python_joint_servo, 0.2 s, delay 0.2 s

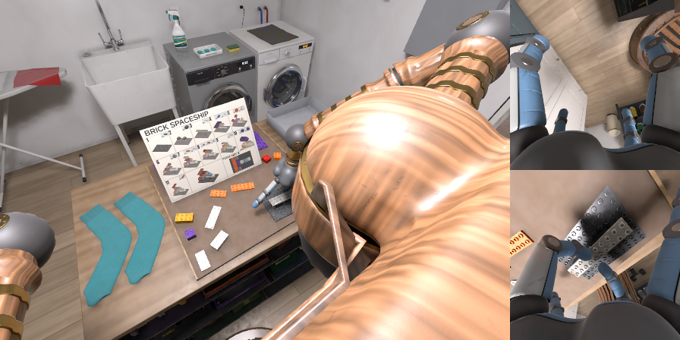R joints 96 105 -133 129 73 -47 -124, 338 -561 921, 1 -1 -100, -92 39 -1, 23, tips 0 -21 163, 146 0 158, 0 22 163, -145 0 159. L joints -28 77 88 116 -79 -98 4, 554 476 1067, 0 0 -100, 0 -100 0, 195, tips 0 110 179, 110 0 179, 0 -110 179, -110 0 179. Torso joints 426. Base. Head -50 48. Camera 86 -63 1668, 43 -50 -75, -76 -65 0
right.servo_j([1.681, 1.839, -2.321, 2.243, 1.271, -0.821, -2.165])
right.gripper.move(0.023)
right.move_thumb(0.000, -0.021, 0.163)
right.move_index(0.146, 0.000, 0.158)
right.move_middle(0.000, 0.022, 0.163)
right.move_ring(-0.145, 0.000, 0.159)
left.servo_j([-0.493, 1.339, 1.529, 2.018, -1.377, -1.707, 0.064])
left.gripper.move(0.195)
left.move_thumb(0.000, 0.110, 0.179)
left.move_index(0.110, 0.000, 0.179)
left.move_middle(0.000, -0.110, 0.179)
left.move_ring(-0.110, 0.000, 0.179)
torso.move(0.426)
base.move(0.000, 0.000, 0.000)
head.move(-0.866, 0.844)

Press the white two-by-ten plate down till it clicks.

right.servo_j([1.677, 1.847, -2.314, 2.249, 1.282, -0.823, -2.177])
right.gripper.move(0.009)
right.move_thumb(0.000, -0.013, 0.163)
right.move_index(0.145, 0.000, 0.158)
right.move_middle(0.000, 0.014, 0.163)
right.move_ring(-0.146, 0.000, 0.158)
